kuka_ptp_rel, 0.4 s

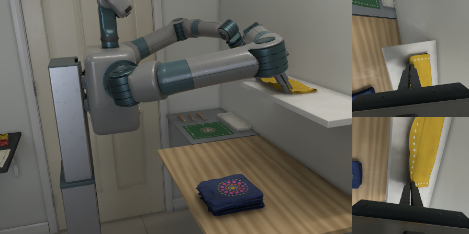R joints 103 31 -89 106 -110 85 -15, 710 -118 413, 56 0 -83, 83 0 56, 4. L joints 107 32 -95 106 72 -81 -14, 709 123 413, 56 -1 -83, 83 0 56, 4. Torso joints 779. Base. Camera -63 -1376 764, 23 92 -30, 96 -26 -5

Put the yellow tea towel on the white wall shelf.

R: PTP_REL {A1 0.13, A2 0.41, A3 0.11, A4 1.26, A5 -0.29, A6 0.20, A7 0.75}
R: GRIP(19.3)
L: PTP_REL {A1 0.12, A2 0.25, A3 0.16, A4 0.82, A5 0.13, A6 -0.43, A7 0.85}
L: GRIP(18.6)
